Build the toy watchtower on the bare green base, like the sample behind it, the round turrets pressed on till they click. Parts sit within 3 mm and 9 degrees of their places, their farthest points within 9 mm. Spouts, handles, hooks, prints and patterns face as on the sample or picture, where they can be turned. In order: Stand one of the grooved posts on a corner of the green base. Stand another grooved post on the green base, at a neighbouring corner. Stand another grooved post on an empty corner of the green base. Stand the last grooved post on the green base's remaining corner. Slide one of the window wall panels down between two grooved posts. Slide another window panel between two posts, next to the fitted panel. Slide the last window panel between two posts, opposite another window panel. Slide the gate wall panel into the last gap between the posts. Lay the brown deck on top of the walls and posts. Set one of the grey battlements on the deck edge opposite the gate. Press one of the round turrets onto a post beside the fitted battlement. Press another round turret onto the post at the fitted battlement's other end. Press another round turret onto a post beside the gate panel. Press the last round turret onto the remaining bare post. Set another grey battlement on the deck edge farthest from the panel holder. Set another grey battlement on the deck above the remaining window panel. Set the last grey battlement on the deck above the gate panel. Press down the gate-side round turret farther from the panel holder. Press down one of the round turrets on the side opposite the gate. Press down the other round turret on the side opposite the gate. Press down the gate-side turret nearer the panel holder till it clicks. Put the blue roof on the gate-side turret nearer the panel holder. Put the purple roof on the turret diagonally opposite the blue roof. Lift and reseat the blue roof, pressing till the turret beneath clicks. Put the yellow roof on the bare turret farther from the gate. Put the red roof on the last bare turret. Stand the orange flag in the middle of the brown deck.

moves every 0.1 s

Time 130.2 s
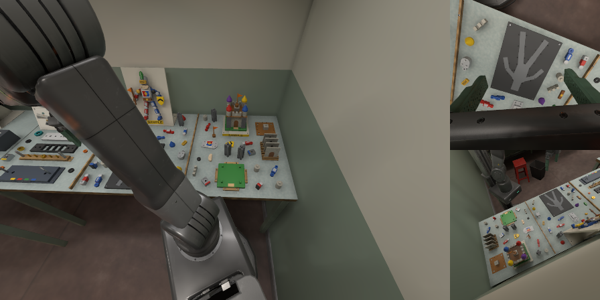C551 R387606344500600500408500461110e453509291

R501499500
B500500495
B501500484
B503499468
R501500500 B504499454
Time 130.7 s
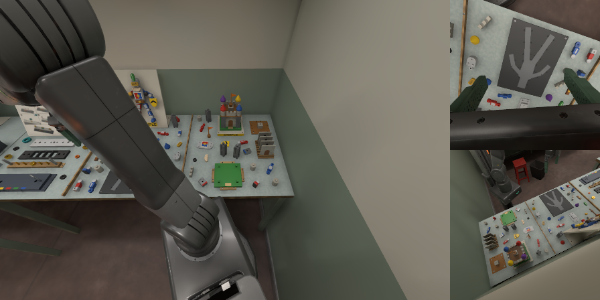C551 R387606344500600500408500461110e452509291

B505498443
B505498435
B505498431
B505498431
B505498436
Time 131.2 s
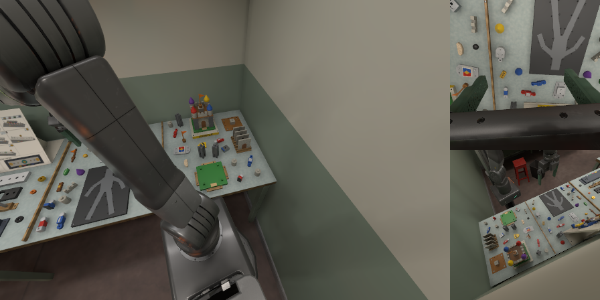C551 R387606344500600500408500461110e452509290

B504499444
B503499455
B502499469
B502500485
hold
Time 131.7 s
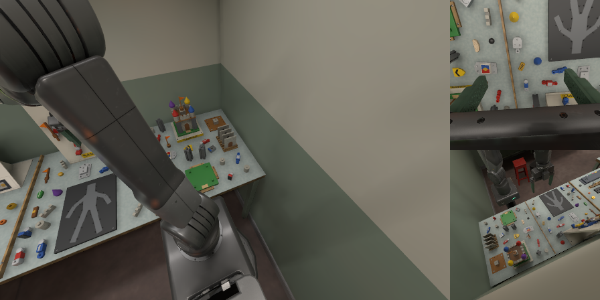C551 R387606344500600500408500461110e452509291

hold
hold
hold
hold
R502503507500502500460
R503508516501505500460
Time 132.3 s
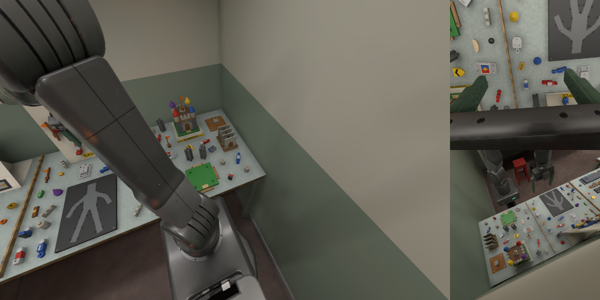C551 R387607345500600500408500462110e452509292

R504513527502508501460
R505517535502511501500
R507522543502513501460
R507525550503515501476
R508526553503516501500
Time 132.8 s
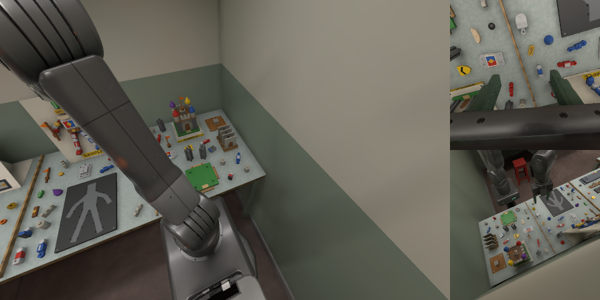C551 R389617365499600503401500483070e444514303

R508527553503516500500
R508527553504517500500
R508527553504517500500
R508526553504516500500
R508526553504516500500
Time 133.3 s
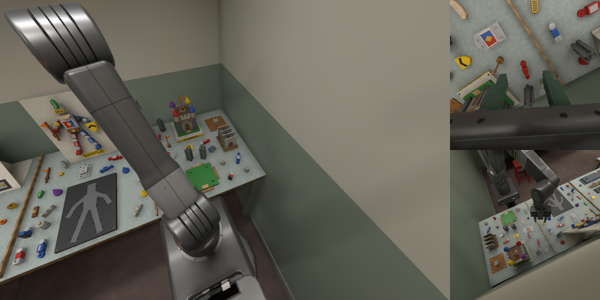C551 R393633395502600508401500514049e434525323

R508526553504516500500
R508526552503517499500
R508526552503517499500
R508526551504516499500
R508523545503514499500
